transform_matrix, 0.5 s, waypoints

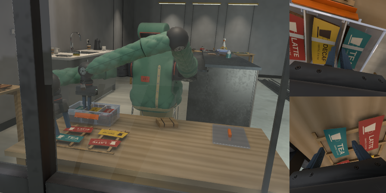R 891 -252 854, 0 26 -97, -100 3 0, 79. L 601 -276 867, 0 0 -100, 0 -100 0, 15. Base. Camera 1797 308 1271, -95 -20 -25, -22 97 4
right matrix: -0.026 -1.000 0.004 0.891 -0.966 0.026 0.258 -0.252 -0.258 0.003 -0.966 0.854; gripper: 0.079
left matrix: 1.000 0.003 0.000 0.601 0.003 -1.000 -0.004 -0.276 0.000 0.004 -1.000 0.867; gripper: 0.015
base: 0.000 0.000 0.000

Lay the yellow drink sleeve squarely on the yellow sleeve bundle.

right matrix: -0.026 -1.000 0.004 0.891 -0.966 0.026 0.258 -0.253 -0.258 0.003 -0.966 0.854
left matrix: 0.993 -0.117 0.017 0.617 -0.117 -0.993 -0.007 -0.255 0.017 0.005 -1.000 0.922; gripper: 0.055
